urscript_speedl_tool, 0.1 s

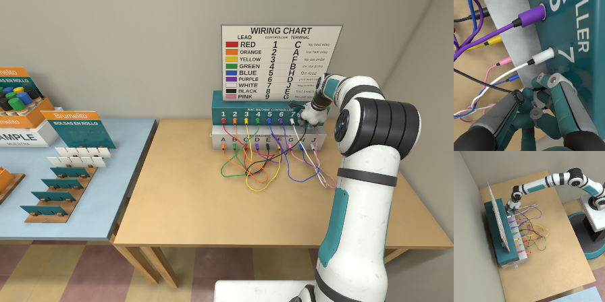R 348 584 726, 1 96 29, 96 -9 26, 23, tips 0 24 107, 19 -7 145, 12 19 145, 5 -11 124, 24 9 78. Base. Head 0 45. Camera 1557, 0 71 71, 100 0 0

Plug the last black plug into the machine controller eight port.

speedl(in_tool([-0.023, -0.008, -0.002, 0.00, 0.00, 0.00]), a=5)
rq_move(204)
set_thumb([0.000, 0.000, 0.000])
set_index([0.000, 0.000, 0.000])
set_middle([0.000, 0.000, 0.000])
set_ring([0.000, 0.000, 0.000])
set_little([0.000, 0.000, 0.000])
set_base([0.000, 0.000, 0.00])
set_head([0.00, 0.00])
